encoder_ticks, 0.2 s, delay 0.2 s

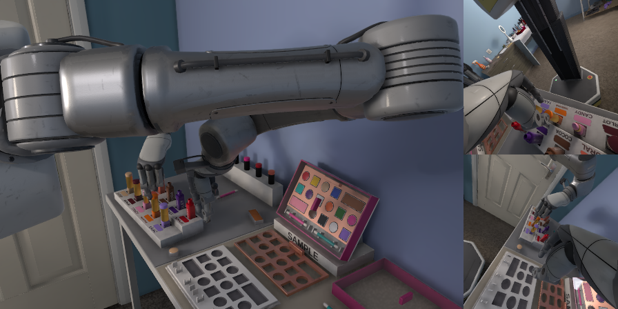R joints 78 64 -95 129 -119 33 -155, 404 -96 162, 0 0 -100, 37 93 0, 14, tips 15 30 134, 16 72 136, 7 47 80, -11 43 71. L joints 47 52 -57 119 103 -82 -74, 441 153 107, 0 0 -100, 78 62 0, 14, tips 15 -29 134, 17 -72 135, 7 -46 77, -11 -44 70. Torso joints 791. Camera -79 -683 614, 64 66 -39, 71 -71 -3
2939,2781,971,3521,698,2422,287,14,15,30,134,16,72,136,7,47,80,-11,43,71,2587,2645,1400,3398,3219,1116,1211,14,15,-29,134,17,-72,135,7,-46,77,-11,-44,70,791

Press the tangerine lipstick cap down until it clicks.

2940,2780,970,3519,700,2421,285,13,15,29,134,16,71,136,7,47,80,-11,43,71,2572,2633,1387,3400,3195,1127,1213,14,15,-28,134,16,-72,135,7,-47,80,-11,-44,71,790
